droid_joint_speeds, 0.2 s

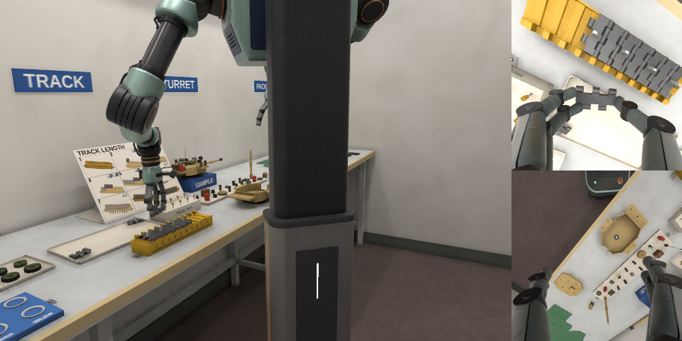R joints 43 -14 68 -11 -111 -85, 608 -126 338, 0 0 -100, 0 100 0, 126, tips 0 -75 146, 12 74 147, -12 74 147. L joints -21 29 99 28 -77 -14, 298 378 89, -1 -2 -100, -95 32 1, 46, tips 0 32 145, 12 -35 147, -12 -27 145. Torso joints 945. Base. Camera -902 309 441, 96 -22 -20, -23 -97 -3

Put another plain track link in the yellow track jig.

[0.00, 0.00, -0.01, 0.00, 0.00, 0.00, 0.00, 0.000, 0.000, 0.000, 0.000, 0.000, 0.000, 0.000, 0.000, 0.000, 0.04, -0.32, 0.10, -0.29, -0.20, -1.89, 0.75, 0.000, 0.000, 0.000, 0.000, 0.000, 0.000, 0.000, 0.000, 0.000, 0.000, 0.000, 0.000, 0.00]
